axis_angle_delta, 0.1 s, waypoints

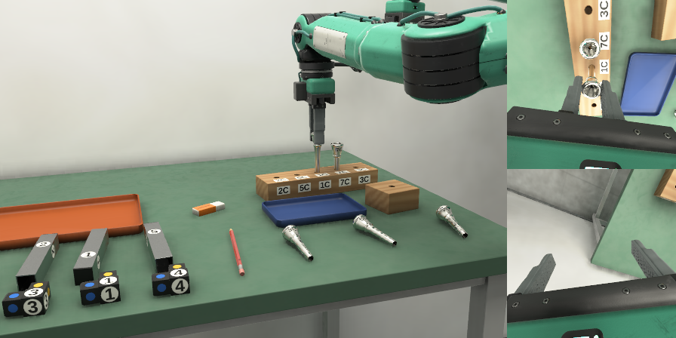R 667 -27 267, 2 3 -100, 8 100 4, 110. L 698 309 115, 0 0 -100, -71 70 0, 26. Camera 140 1192 319, 62 -75 -25, -78 -63 -3

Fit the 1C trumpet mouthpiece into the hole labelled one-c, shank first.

right position: 0.0 -0.1 0.0; rotation: 0.14 -0.12 0.98 0.5
left position: 0.0 0.0 -2.3; rotation: 0.09 0.06 -0.99 0.6; gripper: 0.0
